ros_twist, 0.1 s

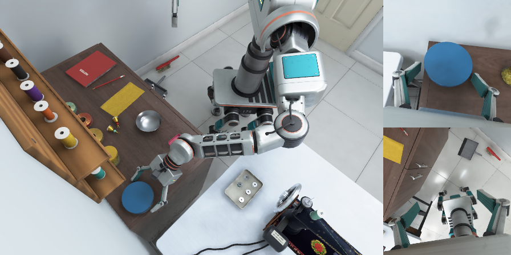R 494 38 1060, 0 0 -100, 0 -100 0, 144. L 584 783 823, 56 42 -71, 60 -80 0, 130. Camera 456 996 1710, -5 -50 -86, -100 0 6

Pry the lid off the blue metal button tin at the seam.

right_twist: {linear: {x: 0.000, y: 0.000, z: 0.000}, angular: {x: 0.00, y: 0.00, z: 0.00}}
right_gripper: {position: 0.144}
left_twist: {linear: {x: 0.000, y: 0.000, z: 0.000}, angular: {x: 0.00, y: 0.00, z: 0.00}}
left_gripper: {position: 0.130}
